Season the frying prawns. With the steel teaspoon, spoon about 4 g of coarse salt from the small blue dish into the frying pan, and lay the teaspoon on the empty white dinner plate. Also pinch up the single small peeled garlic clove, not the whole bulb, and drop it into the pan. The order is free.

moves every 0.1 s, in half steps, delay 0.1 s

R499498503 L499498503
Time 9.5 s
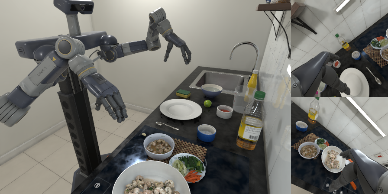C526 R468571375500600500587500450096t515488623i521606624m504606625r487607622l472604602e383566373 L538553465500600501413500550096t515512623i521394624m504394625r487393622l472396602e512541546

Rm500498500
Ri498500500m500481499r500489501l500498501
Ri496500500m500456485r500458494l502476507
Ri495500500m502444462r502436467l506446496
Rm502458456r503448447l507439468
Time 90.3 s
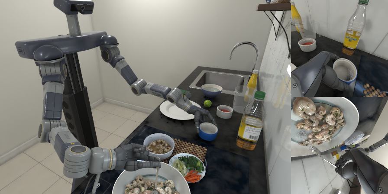C526 R506603346598494483517557581000t516541624i524551625m507551625r490543556l478542551e401602390 L575632426520572434403503474080t514501625i524404627m506409627r490457556l478458551e486607511

R497482477533514490500
R497484477534514491500
R494486476534514491500
R493486474533514490500
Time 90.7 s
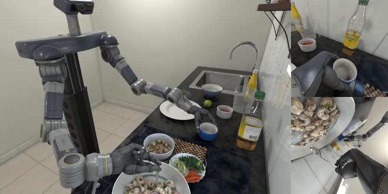C526 R506600340596493472529533590000t516541624i524551625m507551625r490543556l478542551e403601390 L575632426520572434403503474080t514501625i524404627m506409627r490457556l478458551e486607511

R493490477533514490500
R493490477531514491500
R493492481526512493500
R495494487520508494500
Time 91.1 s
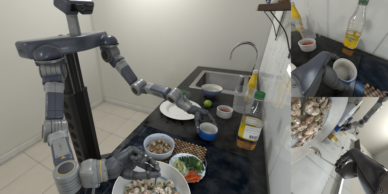C526 R504598333592495460540507591000t516541624i524551625m507551625r490543556l478542551e403602391 L575632426520572434403503474080t514501625i524404627m506409627r490457556l478458551e486607511

R497496495
R497496504
R498492519488494502500 Lt502482501i499505500m501512498
R501486536472488508500
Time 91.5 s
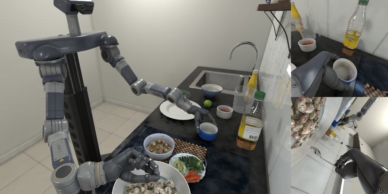C526 R504598331590496457543498590000t516541624i524551625m507551625r490543556l478542551e404602391 L575632426520572434403503474080t514501625i524404627m506409627r490457556l478458551e486607511

R502480551460482510500e497498499
R500480561452478511500e497498499
R496482563447476511500
R495488561447476514500
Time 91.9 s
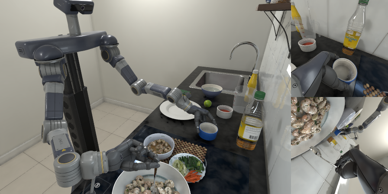C526 R504594341595492470531526592000t516541624i524551625m507551625r490543556l478542551e402603391 L575632426520572434403503474079t514501625i523405626m506409626r490457556l478458551e486607511

R494496562447478514500
R495500564447480514500
R493508565447484514500
R493512565445486515500
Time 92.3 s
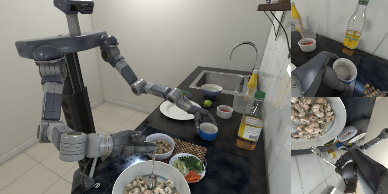C526 R504594353599494487514559580000t516541624i524551625m507551625r490543556l478542551e398603391 L575632426520572434403503474079t514501625i523405626m506409626r490457556l478458551e486607511

R492518563444488513500t502528486i495484492m498485491
R490520559444488513500
R487522554447488514500
R487522545451490514500
